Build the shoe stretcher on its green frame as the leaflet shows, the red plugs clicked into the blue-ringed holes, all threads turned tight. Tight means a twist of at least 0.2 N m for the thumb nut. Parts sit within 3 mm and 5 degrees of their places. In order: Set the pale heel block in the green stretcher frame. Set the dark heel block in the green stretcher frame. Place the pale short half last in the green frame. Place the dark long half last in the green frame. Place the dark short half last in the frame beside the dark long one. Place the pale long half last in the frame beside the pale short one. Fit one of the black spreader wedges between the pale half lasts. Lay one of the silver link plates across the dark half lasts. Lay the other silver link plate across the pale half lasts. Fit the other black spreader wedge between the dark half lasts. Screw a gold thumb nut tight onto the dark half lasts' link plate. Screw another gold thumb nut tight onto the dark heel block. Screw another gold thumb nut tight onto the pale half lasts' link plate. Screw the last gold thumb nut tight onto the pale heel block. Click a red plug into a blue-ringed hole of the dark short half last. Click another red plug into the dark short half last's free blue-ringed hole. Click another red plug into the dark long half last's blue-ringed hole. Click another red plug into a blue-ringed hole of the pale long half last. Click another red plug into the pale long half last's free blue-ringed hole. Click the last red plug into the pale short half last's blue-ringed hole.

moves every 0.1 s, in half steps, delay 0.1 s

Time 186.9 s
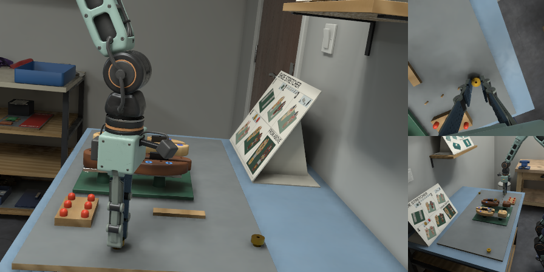C515 R475594440501600500491500400024e426451446

R493466520500468500500
R487468539500440500500
R484472550500418500500
R483474557501408502500
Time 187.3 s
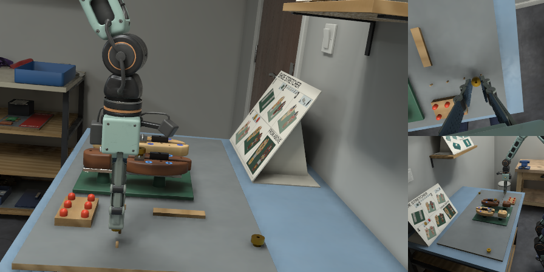C515 R472587447502600500531499405024e421446446

R482478560499404503500
R482480558498404501500
R481480561500404500500
R481480561501404502500
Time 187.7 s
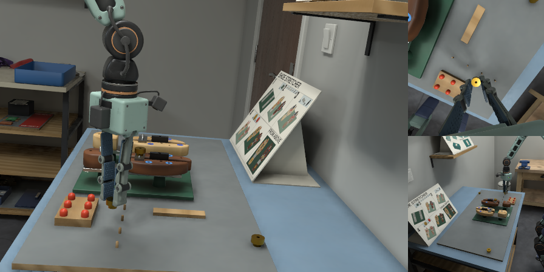C515 R468583460502600499586498450024e417442446

R482480558501404502500
R482480560501404502500
R482480560500404500500
R482480558500404500500
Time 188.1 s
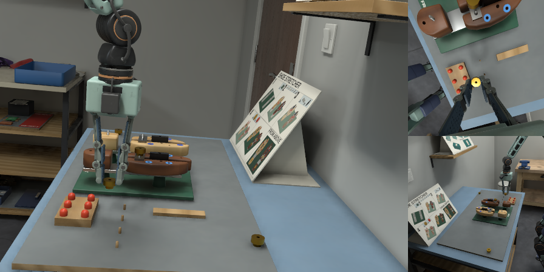C515 R464578473501600499598499520024e415440446

R480480559501404502500
R482480560501404502500
R482480560501404502500
R482480560500404500500
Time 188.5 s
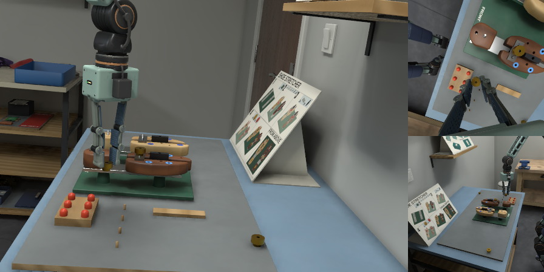C515 R459574486501600499559500581024e415440445

R482482560500404500500
R481482561501404502500
R482482560501404502500
R482482558500406500500
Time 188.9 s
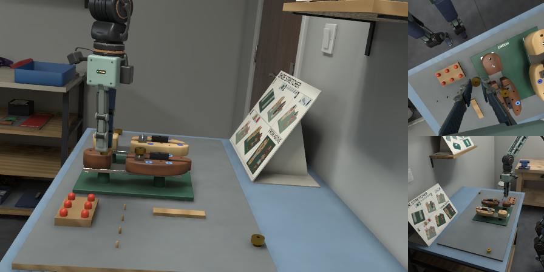C515 R455570499501600500491501600024e417442445

R483486553500416500500
R486490544501428502500
R490496533501444502500
R493500524500460500500
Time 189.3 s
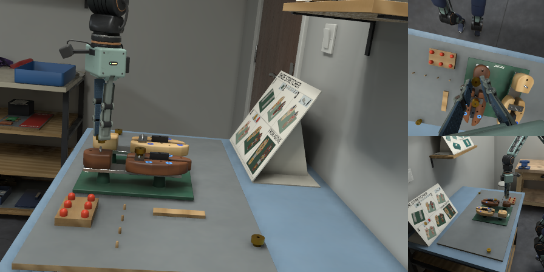C515 R452568509501600500440501580024e421446445

R495506516500476500500
R496510509500486500500
R499510503
R500506500
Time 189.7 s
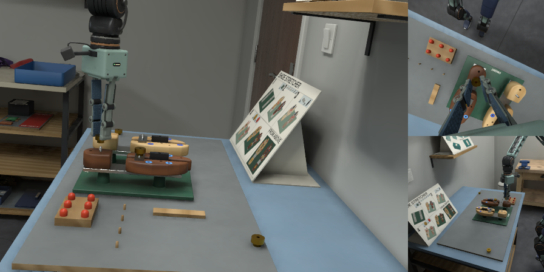C515 R451569511501600499430501571024e423447446

hold
hold
R500500500
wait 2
R500502500
R500504500501500502500
R501506502
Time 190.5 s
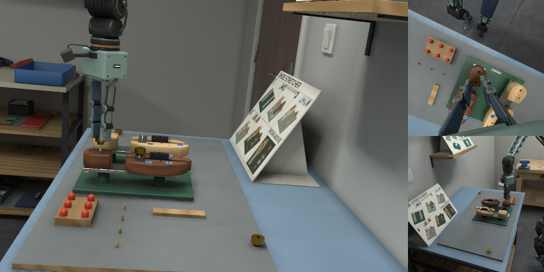C515 R451570511501600500430501572024e424448446

R503508501
R500508500
R500510500
R500510500
